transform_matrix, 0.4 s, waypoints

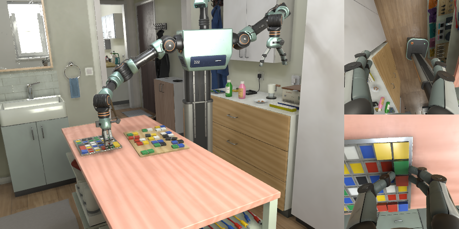R 363 -646 29, 4 2 -100, 97 25 5, 27, tips 0 -22 146, 12 22 147, -12 22 147. L 314 325 392, 0 0 -100, 0 -100 0, 126, tips 0 75 145, 12 -74 147, -12 -74 147. Base. Camera 1838 -603 564, -94 20 -26, 22 98 -4
right matrix: -0.253 0.967 0.044 0.363 0.968 0.252 0.016 -0.646 0.004 0.047 -0.999 0.029; gripper: 0.027; thumb: 0.000 -0.022 0.146; index: 0.012 0.022 0.147; middle: -0.012 0.022 0.147
left matrix: 1.000 -0.001 -0.002 0.314 -0.001 -1.000 0.001 0.325 -0.002 -0.001 -1.000 0.392; gripper: 0.126; thumb: 0.000 0.075 0.145; index: 0.012 -0.074 0.147; middle: -0.012 -0.074 0.147
base: 0.000 0.000 0.000

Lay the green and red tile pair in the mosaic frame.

right matrix: -0.244 0.969 0.043 0.363 0.970 0.244 0.007 -0.631 -0.004 0.043 -0.999 0.048; gripper: 0.044; thumb: 0.000 -0.031 0.146; index: 0.012 0.029 0.147; middle: -0.012 0.030 0.147
left matrix: 1.000 -0.001 -0.001 0.314 -0.001 -1.000 0.001 0.325 -0.001 -0.001 -1.000 0.392
